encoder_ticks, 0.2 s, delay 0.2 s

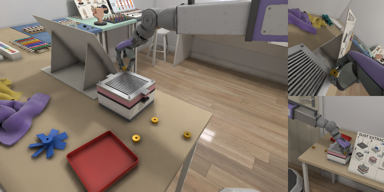R joints 4 80 166 4 -43 -6, 797 -26 881, 0 0 -100, 100 1 0, 16, tips 16 31 122, 23 63 123, 5 62 122, -8 28 66, -17 31 57. Torso joints 695. Base. Camera 392 516 1216, 40 -71 -58, -85 -52 5
2092,2958,166,2092,1558,1974,16,16,31,122,23,63,123,5,62,122,-8,28,66,-17,31,57,695,0,0,2048

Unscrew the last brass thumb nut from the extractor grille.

2087,2960,166,2057,1556,2038,2,15,38,120,23,59,122,5,59,121,-8,28,64,-16,31,58,695,0,0,2048
